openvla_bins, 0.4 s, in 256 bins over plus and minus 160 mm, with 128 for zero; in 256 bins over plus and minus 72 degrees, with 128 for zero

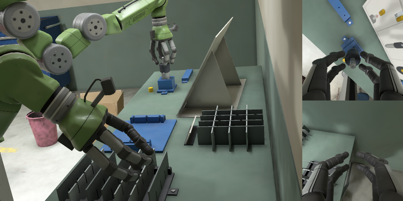R -20 105 641, 79 59 18, -2 32 -95, 17, tips 18 -16 146, 18 17 146, -18 17 146, -18 -17 146. L 54 -162 1533, 13 94 32, 58 20 -79, 36, tips 18 26 146, 18 -26 146, -18 -26 146, -18 25 146. Base. Camera 469, -12 -94 -32

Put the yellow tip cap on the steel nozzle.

128 128 128 128 128 128 35 128 128 128 128 128 128 128 128 128 128 128 128 114 101 118 134 150 116 36 128 128 128 128 127 129 128 127 129 128 129 129 128 128 128
